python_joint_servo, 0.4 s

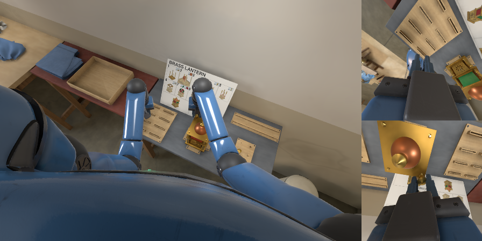R joints -31 24 80 0 -104 -160, 507 40 204, 0 0 -100, -19 98 0, 24. L joints 13 4 104 0 -108 12, 450 298 189, 0 0 -100, 42 -91 0, 13. Torso joints 823. Base. Camera 91 17 948, 43 12 -89, 26 -97 0
right.servo_j([-0.538, 0.417, 1.388, 0.000, -1.808, -2.790])
right.gripper.move(0.024)
left.servo_j([0.218, 0.077, 1.812, 0.001, -1.886, 0.218])
left.gripper.move(0.013)
torso.move(0.823)
base.move(0.000, 0.000, 0.000)

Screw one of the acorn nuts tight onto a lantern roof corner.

right.servo_j([-0.538, 0.412, 1.382, 0.000, -1.796, -2.790])
right.gripper.move(0.000)
